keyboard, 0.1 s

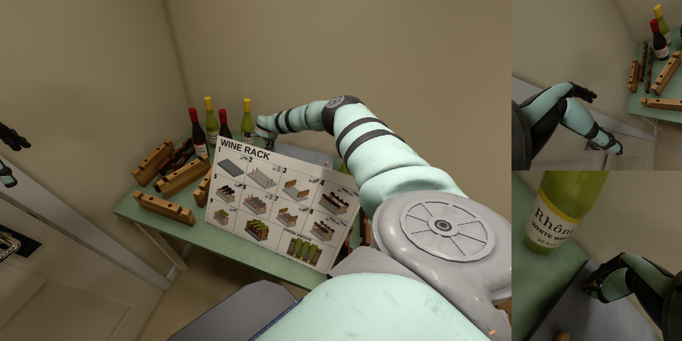R 77 560 650, 5 100 0, 34 -2 94, 3, tips 13 31 104, 20 46 106, 5 47 105. L -393 229 221, 0 100 0, 52 0 -85, 81, tips 13 10 103, 18 -89 104, 3 -90 105. Base. Head -32 46. Camera 608, 2 74 67, 100 -2 0

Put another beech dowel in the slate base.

R> f2 x3
